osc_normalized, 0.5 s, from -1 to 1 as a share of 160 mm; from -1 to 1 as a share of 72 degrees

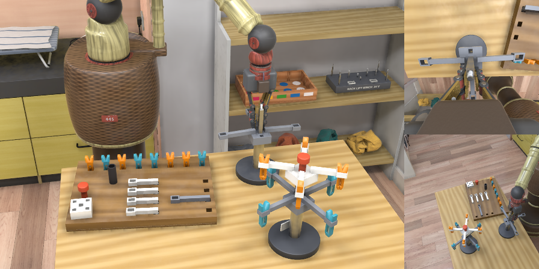R 524 505 172, 1 0 -100, 14 -99 0, 11. Camera 1973 252 1059, -84 5 -54, 6 100 0

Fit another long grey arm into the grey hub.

[0.000, 0.000, 0.000, 0.000, 0.000, 0.000, 0.63]
